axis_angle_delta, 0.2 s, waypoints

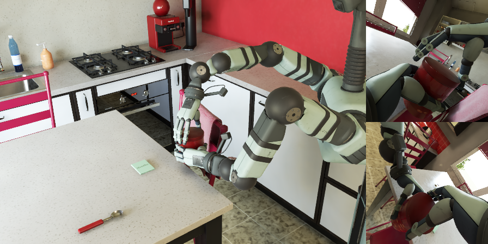R 552 172 1186, -2 3 -100, 34 94 2, 81, tips 12 -15 102, 18 89 104, 3 90 105, -10 91 102. L 554 164 1140, 27 -95 -17, -96 -27 0, 77, tips 11 6 104, 17 -85 105, 3 -81 106, -11 -83 102. Camera 355 1178 1758, 19 -87 -46, -98 -19 -4

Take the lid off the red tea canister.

right position: 0.0 0.0 0.0; thumb: 0.0 0.1 -0.1; index: 0.0 -1.1 0.1; middle: 0.0 -1.1 0.0; ring: 0.0 -1.2 0.1
left position: 0.0 -0.1 0.1; rotation: -0.11 -0.54 -0.83 0.1; gripper: 6.2; thumb: 0.2 -4.0 0.0; index: 0.0 1.9 0.3; middle: 0.1 1.3 0.0; ring: 0.1 1.0 0.1
